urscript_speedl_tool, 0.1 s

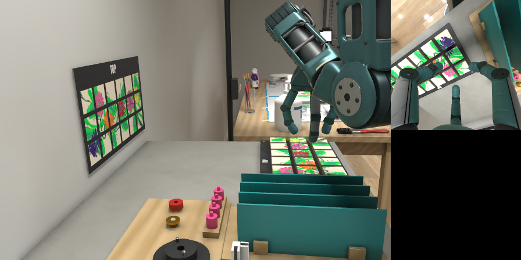R 247 218 719, 0 100 0, -95 0 -31, 60, tips 0 -38 152, 33 19 152, -33 19 152. Base. Camera 366, -1 27 96, 100 5 0

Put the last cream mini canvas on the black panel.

halt
